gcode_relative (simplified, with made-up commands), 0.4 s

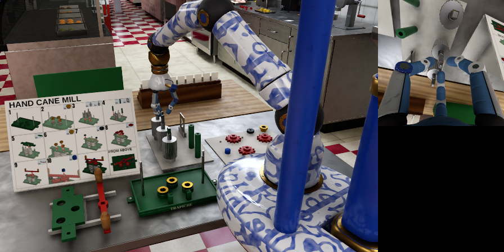R 616 69 173, 0 0 -100, 50 86 -1, 27, tips 0 -22 146, 19 11 146, -19 11 146. Base. Camera -417 630 689, 75 -49 -44, -55 -83 -1

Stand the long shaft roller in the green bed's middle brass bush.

G91 G1 X0.7 Y-0.1 Z-36.6 A0.0 B0.0 C0.0 S24.1
M100 (thumb) 0.0 3.2 -0.1
M100 (index) -2.2 -1.0 0.1
M100 (middle) 1.8 -1.0 0.1
